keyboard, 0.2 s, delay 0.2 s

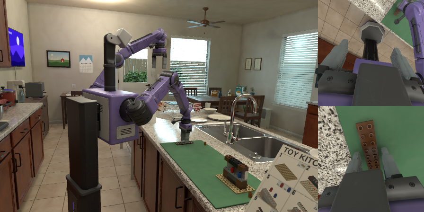R 192 489 1418, 0 100 0, 37 0 -93, 44. L 0 -3 1517, 0 100 0, 66 0 -75, 94. Base. Camera 523, 1 18 98, 100 -3 0

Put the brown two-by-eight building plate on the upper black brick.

-
